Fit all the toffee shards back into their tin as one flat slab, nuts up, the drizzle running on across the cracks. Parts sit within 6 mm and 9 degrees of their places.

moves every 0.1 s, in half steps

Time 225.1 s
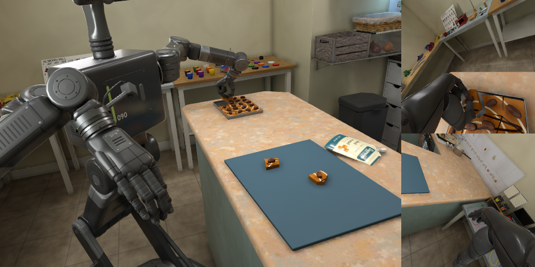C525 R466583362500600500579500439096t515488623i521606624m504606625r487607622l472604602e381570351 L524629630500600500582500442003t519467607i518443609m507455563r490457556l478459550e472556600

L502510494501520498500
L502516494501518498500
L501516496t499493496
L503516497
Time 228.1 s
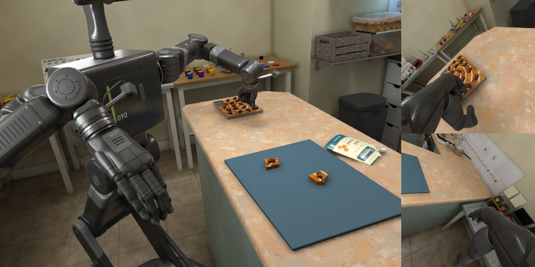C525 R466583362500600500579500439096t515488623i521606624m504606625r487607622l472604602e381570351 L549625569501600500502500400018t517476607i517430608m506456574r490460566l479461560e494555595

L546500361499554502500
L545498359499554502500
L541498359500554500500
L537498358500554500500
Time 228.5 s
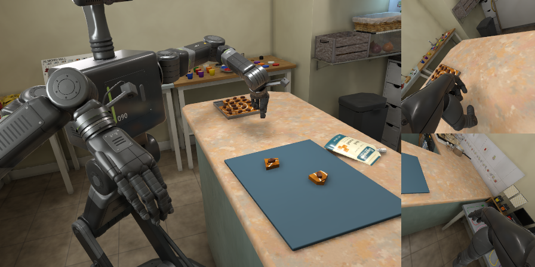C525 R466583362500600500579500439096t515488623i521606624m504606625r487607622l472604602e381570351 L557625543500600500466500406018t517476607i517430608m506456574r490460566l479461560e512558585

L536498360498554499500
L534498359498554499500e579510424
L532498360498554499500
L529496357501554498500
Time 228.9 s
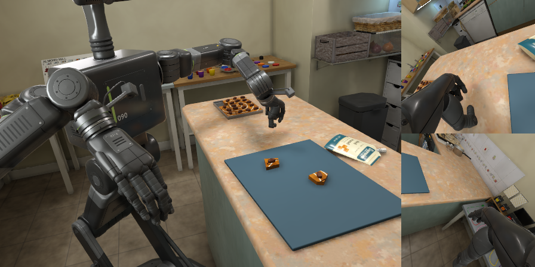C525 R466583362500600500579500439096t515488623i521606624m504606625r487607622l472604602e381570351 L564625516500600500435500424018t517476607i517430608m506456574r490460566l479461560e528560571

L526500358500554500500
L524498358500554500500
L524498360498554499500e546506410
L522498359498554499500e540498413
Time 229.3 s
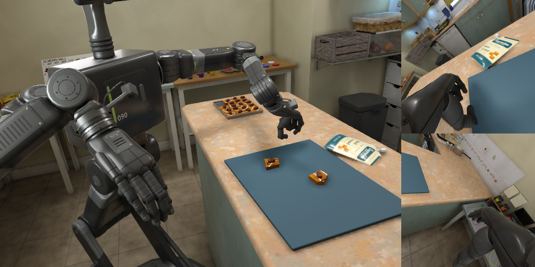C525 R466583362500600500579500439096t515488623i521606624m504606625r487607622l472604602e381570351 L569625489500600500413500451018t517476607i517430608m506456574r490460566l479461560e539562554

L520498358498554499500
L517498359500552500500
L517498359498552499500
L516500363498552499500
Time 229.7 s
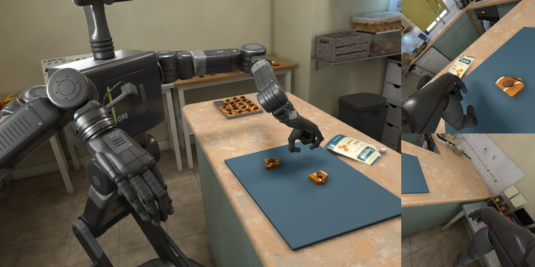C525 R466583362500600500579500439096t515488623i521606624m504606625r487607622l472604602e381570351 L573626461499600501401500485018t517476607i517430608m506456574r490460566l479461560e545563536

L515508378498548499500
L511516400498538499500e506504430
L509522435498524499500
L503520467498514499500
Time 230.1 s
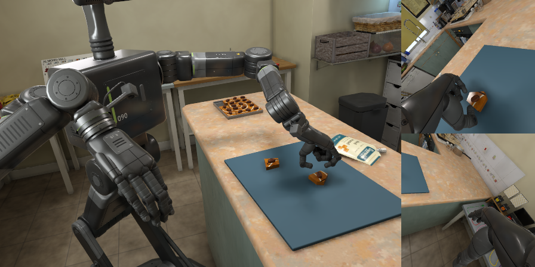C525 R466583362500600500579500439096t515488623i521606624m504606625r487607622l472604602e381570351 L576628441499600500401499511018t517476607i517430608m506456574r490460566l479461560e547564522

L501514492
hold
hold
hold
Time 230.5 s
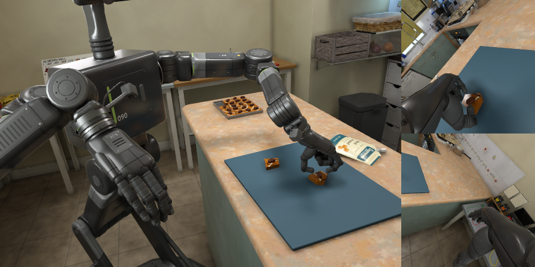C525 R466583362500600500579500439096t515488623i521606624m504606625r487607622l472604602e381570351 L576630439500600500401500514018t517476607i517430608m506456574r490460566l479461560e547565521

hold
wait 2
L500498506
hold
hold
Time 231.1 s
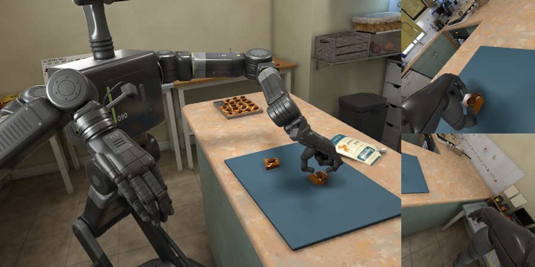C525 R466583362500600500579500439096t515488623i521606624m504606625r487607622l472604602e381570351 L576630440500600500401500514018t517476607i517430608m506456574r490460566l479461560e547565521

hold
L499510502t500498500i500502500
L499518502t500495499i500505500
L499518504501500498500
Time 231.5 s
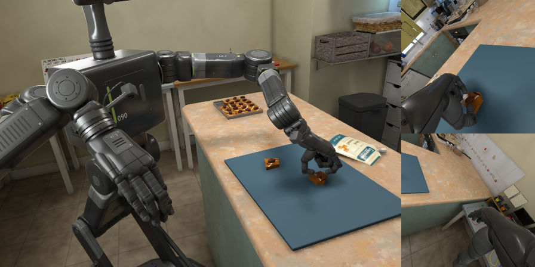C525 R466583362500600500579500439096t515488623i521606624m504606625r487607622l472604602e381570351 L576633440500600500401500514014t517473606i517433608m506456574r490460566l479461560e546566521

L499508502t500497500i500505500
Li500505500
Lt500499500i500505500
Lt501498500i501505500
